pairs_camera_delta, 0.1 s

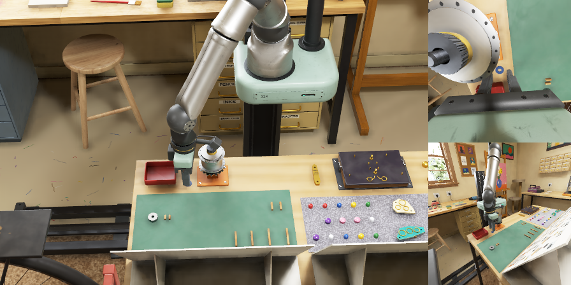R -76 95 1644, 3 70 71, -7 71 -70, 31. Base. Camera 1266, -3 -70 -71

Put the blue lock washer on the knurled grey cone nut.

position x=+0 y=+8 z=+8
